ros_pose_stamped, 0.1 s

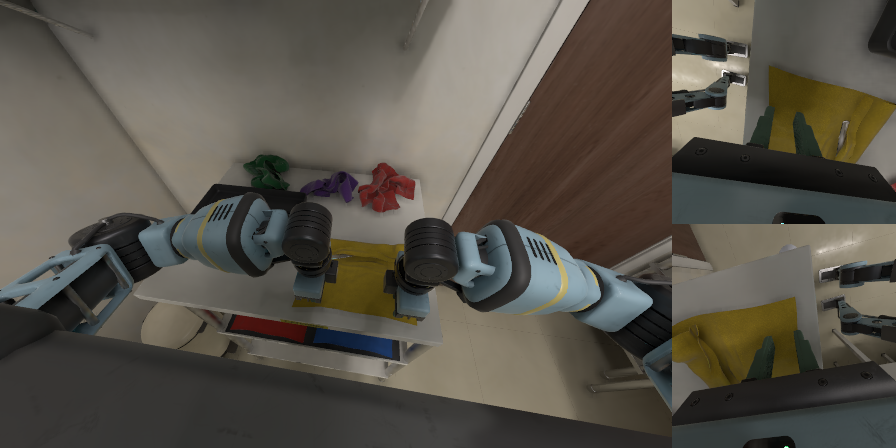R 375 -95 41, 0 0 -100, -100 1 0, 28. L 380 84 42, 1 0 -100, 100 -1 1, 28. Base. Head 8 50. Camera 177 11 517, 64 9 -76, 15 -99 0
right_pose: {position: {x: 0.3746, y: -0.0954, z: 0.0407}, orientation: {x: -0.704, y: 0.710, z: -0.003, w: 0.000}}
right_gripper: {position: 0.0282}
left_pose: {position: {x: 0.3799, y: 0.0837, z: 0.0421}, orientation: {x: 0.709, y: 0.705, z: 0.004, w: 0.002}}
left_gripper: {position: 0.0278}
base: {forward: 0.0000, left: 0.0000, turn_left: 0.000}
head: {pan: 0.146, tilt: 0.867}

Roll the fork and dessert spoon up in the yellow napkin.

right_pose: {position: {x: 0.3742, y: -0.0952, z: 0.0403}, orientation: {x: -0.704, y: 0.710, z: -0.001, w: -0.002}}
left_pose: {position: {x: 0.3790, y: 0.0835, z: 0.0411}, orientation: {x: 0.709, y: 0.705, z: 0.001, w: -0.001}}
base: {forward: 0.0000, left: -0.0001, turn_left: 0.000}
